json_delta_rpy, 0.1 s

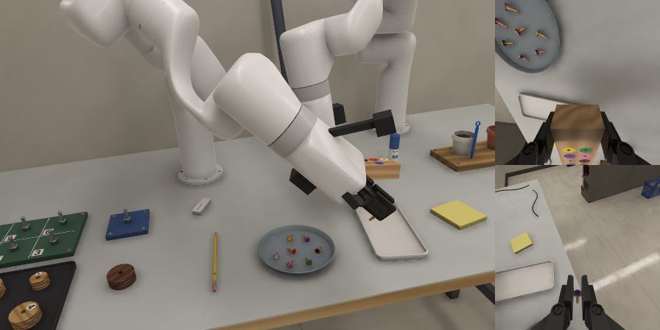R 636 -200 179, 38 63 -68, 83 -56 -6, 11. L 395 -132 121, 15 14 -98, -97 23 -12, 56. Camera 1022 -535 482, -85 31 -43, 37 92 -8

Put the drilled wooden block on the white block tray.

{"right": {"position": {"x": -7.1, "y": 6.7, "z": 0.5}, "rotation": {"roll": 2.0, "pitch": -0.9, "yaw": 3.4}, "grip": 0.00}, "left": {"position": {"x": 2.8, "y": 0.8, "z": 4.0}, "rotation": {"roll": -0.8, "pitch": -0.3, "yaw": -7.7}, "grip": 0.38}}
